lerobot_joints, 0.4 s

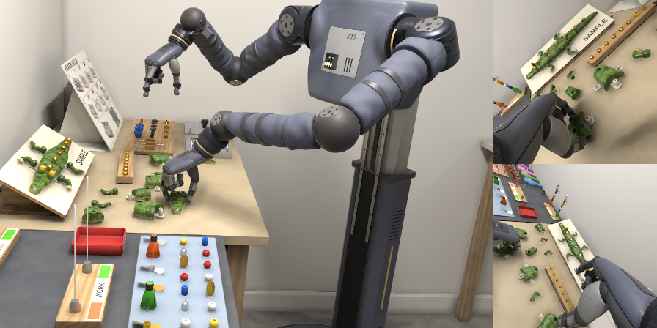R joints -3 57 20 131 57 -89 21, 424 -373 236, 0 0 -100, 100 7 0, 58, tips 15 -3 124, 16 96 125, 7 44 75, -10 40 66, -21 39 60. L joints 59 6 -93 83 29 -58 58, 496 -132 19, 0 0 -100, -83 56 0, 22, tips 14 -21 124, 14 -71 125, 6 -45 63, -10 -43 56, -22 -42 51. Torso joints 795. Base. Camera 1177 1020 527, -58 -76 -29, -81 59 9
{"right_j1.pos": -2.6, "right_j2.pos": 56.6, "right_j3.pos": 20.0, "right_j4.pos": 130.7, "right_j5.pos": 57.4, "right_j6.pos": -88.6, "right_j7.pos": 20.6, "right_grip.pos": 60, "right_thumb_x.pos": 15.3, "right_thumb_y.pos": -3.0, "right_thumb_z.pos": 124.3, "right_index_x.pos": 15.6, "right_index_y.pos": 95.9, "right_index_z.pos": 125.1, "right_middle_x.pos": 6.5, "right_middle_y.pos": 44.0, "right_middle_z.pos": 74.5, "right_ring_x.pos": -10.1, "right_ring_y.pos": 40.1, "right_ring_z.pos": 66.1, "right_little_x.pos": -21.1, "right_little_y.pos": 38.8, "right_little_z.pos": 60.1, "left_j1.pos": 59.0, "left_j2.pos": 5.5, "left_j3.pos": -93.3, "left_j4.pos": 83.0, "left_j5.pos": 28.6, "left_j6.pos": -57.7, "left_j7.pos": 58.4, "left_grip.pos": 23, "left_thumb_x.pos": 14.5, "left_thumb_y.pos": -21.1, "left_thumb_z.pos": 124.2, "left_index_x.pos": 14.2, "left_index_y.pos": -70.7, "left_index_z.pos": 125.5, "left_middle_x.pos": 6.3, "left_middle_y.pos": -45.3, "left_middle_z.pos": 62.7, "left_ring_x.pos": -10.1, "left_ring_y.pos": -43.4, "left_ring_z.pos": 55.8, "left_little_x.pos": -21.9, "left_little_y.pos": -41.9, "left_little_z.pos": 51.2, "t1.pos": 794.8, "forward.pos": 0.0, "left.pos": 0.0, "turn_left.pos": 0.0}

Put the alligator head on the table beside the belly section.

{"right_j1.pos": 2.6, "right_j2.pos": 53.6, "right_j3.pos": 2.3, "right_j4.pos": 118.9, "right_j5.pos": 63.8, "right_j6.pos": -74.1, "right_j7.pos": -7.0, "right_grip.pos": 17, "right_thumb_x.pos": 15.8, "right_thumb_y.pos": 19.9, "right_thumb_z.pos": 123.4, "right_index_x.pos": 16.1, "right_index_y.pos": 72.3, "right_index_z.pos": 124.4, "right_middle_x.pos": 6.5, "right_middle_y.pos": 44.0, "right_middle_z.pos": 73.0, "right_ring_x.pos": -10.2, "right_ring_y.pos": 40.1, "right_ring_z.pos": 65.7, "right_little_x.pos": -21.0, "right_little_y.pos": 38.8, "right_little_z.pos": 58.5, "left_j1.pos": 59.1, "left_j2.pos": 5.6, "left_j3.pos": -93.2, "left_j4.pos": 83.2, "left_j5.pos": 28.8, "left_j6.pos": -57.9, "left_j7.pos": 58.3, "left_grip.pos": 35, "left_thumb_x.pos": 15.0, "left_thumb_y.pos": -12.5, "left_thumb_z.pos": 124.1, "left_index_x.pos": 14.7, "left_index_y.pos": -80.4, "left_index_z.pos": 125.4, "left_middle_x.pos": 6.3, "left_middle_y.pos": -44.3, "left_middle_z.pos": 67.2, "left_ring_x.pos": -10.0, "left_ring_y.pos": -41.9, "left_ring_z.pos": 59.3, "left_little_x.pos": -21.4, "left_little_y.pos": -40.4, "left_little_z.pos": 54.2, "t1.pos": 794.8, "forward.pos": 0.0, "left.pos": 0.0, "turn_left.pos": 0.0}
